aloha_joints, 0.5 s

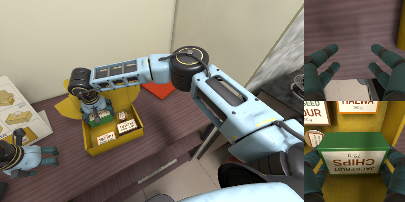R joints 95 7 -102 78 -95 74 162, 530 36 118, 23 2 -97, -2 100 2, 93, tips 19 -55 132, 19 54 133, -19 52 133, -19 -54 132. L joints 74 73 -82 131 -109 81 -32, 410 250 100, 21 0 -98, -1 -100 0, 53, tips 19 35 131, 19 -34 131, -19 -34 131, -19 34 131. Torso joints 675. Base. Camera 126 -31 574, 61 -29 -74, -42 -91 0
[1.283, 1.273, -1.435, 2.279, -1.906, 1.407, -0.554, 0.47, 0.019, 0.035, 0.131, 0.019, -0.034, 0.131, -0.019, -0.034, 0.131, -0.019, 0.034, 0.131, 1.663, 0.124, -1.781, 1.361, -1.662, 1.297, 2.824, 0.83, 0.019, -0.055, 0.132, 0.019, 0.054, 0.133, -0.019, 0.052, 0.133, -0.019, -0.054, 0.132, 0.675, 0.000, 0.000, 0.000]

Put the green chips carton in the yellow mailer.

[1.283, 1.273, -1.434, 2.279, -1.906, 1.405, -0.555, 0.48, 0.019, 0.035, 0.131, 0.019, -0.034, 0.131, -0.019, -0.035, 0.131, -0.019, 0.035, 0.131, 1.647, 0.091, -1.784, 1.321, -1.673, 1.280, 2.820, 0.70, 0.019, -0.052, 0.133, 0.019, 0.046, 0.134, -0.019, 0.044, 0.134, -0.019, -0.042, 0.134, 0.675, 0.000, 0.000, 0.000]
